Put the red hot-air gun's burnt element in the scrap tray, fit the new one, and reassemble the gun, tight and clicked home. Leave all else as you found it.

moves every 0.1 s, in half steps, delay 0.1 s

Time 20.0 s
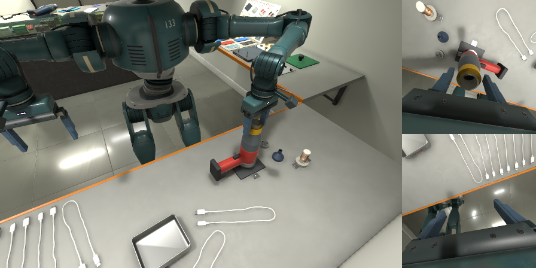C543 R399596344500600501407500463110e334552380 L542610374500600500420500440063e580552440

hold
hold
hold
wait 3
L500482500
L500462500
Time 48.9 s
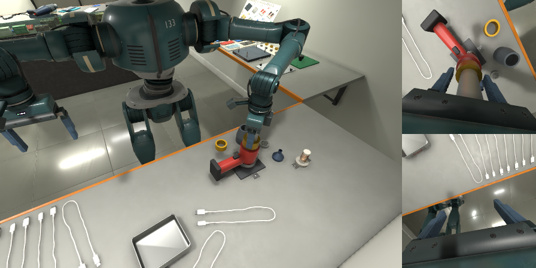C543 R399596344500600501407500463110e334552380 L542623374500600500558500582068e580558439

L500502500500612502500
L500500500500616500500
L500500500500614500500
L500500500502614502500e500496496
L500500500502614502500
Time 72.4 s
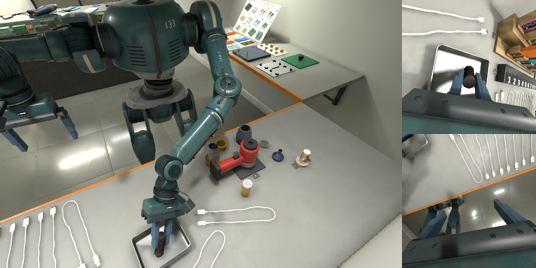C543 R399596344500600501407500463110e334551380 L469650299486576437424451457025e519586392

hold
hold
hold
L500500500
L502486506
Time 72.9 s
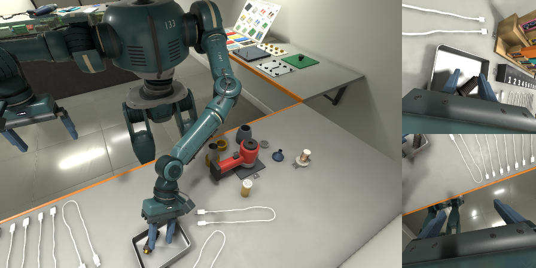C543 R399596344500600501407500463110e334551380 L469650299486576437424451457042e519586392

L504462514
L506442522
L506434526
L516434526506500500500
L532438528516500498500
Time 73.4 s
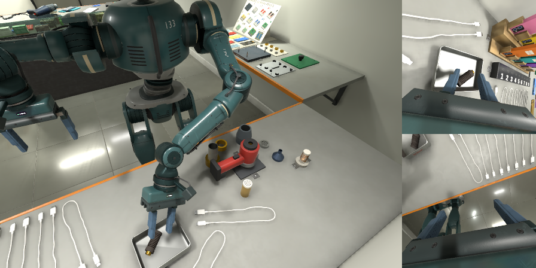C543 R399596344500600501407500463110e334551380 L470639303486576437424451457042e528580392

L556446534520500496500
L580456546520500496500
L592466552518500496500
L600472556516500496500
L600480556514500496500
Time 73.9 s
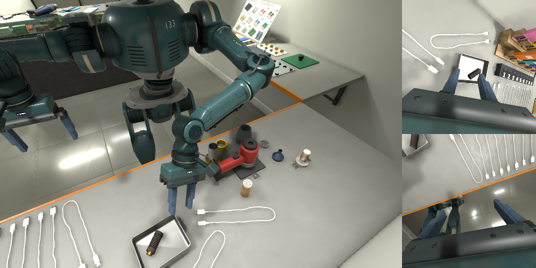C543 R399596344500600501407500463110e334552380 L489624315489586450423461450042e549568399

L600482554514500498500
L600486556514500498500
L602490556514500498500
L602492556512500498500
L602496556512500498500
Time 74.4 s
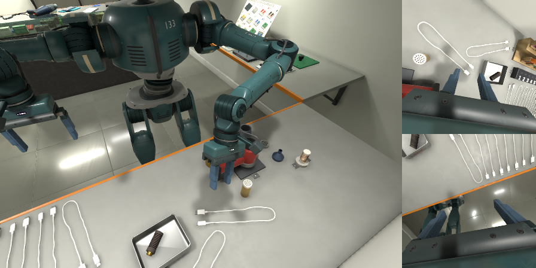C543 R399596344500600501407500463110e334552380 L517620330491591460422469446042e567564416

L602498556512500498500
L602498556512500498500
L600500556512500498500e534484562
L602502556512500496500
L600504556512500496500
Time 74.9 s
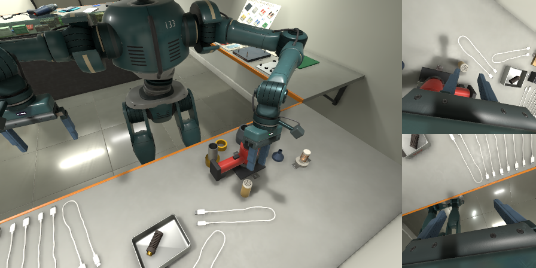C543 R399596344500600501407500463110e334551380 L542620344493595469421476444042e576562431

L600508556512500498500
L600510556512500498500
L600514556512500498500
L600520556512500496500
L600524556514500496500
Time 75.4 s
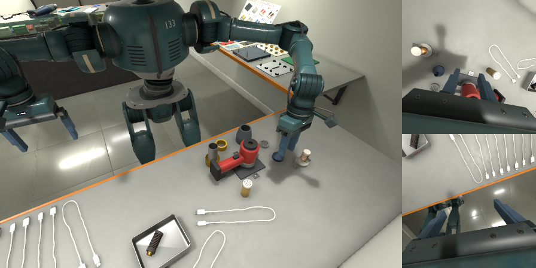C543 R399596344500600501407500463110e334551380 L572622361495598480420484442042e582562448

L594532554516500496500
L590542552518500496500
L576552544518500496500
L552558530518498496500e494510484
Re500502500 L526548516514498496500e494506476
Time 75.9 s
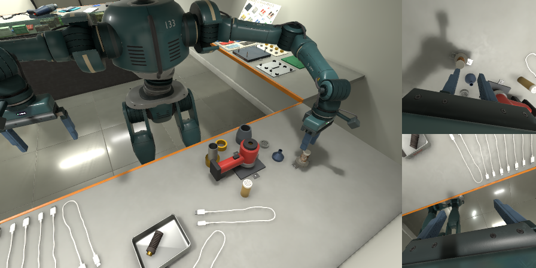C543 R399596344500600501407500463110e334551380 L596634375498600496420496440042e582564449

L508524506506500496500
L502506502
hold
L500500500
hold
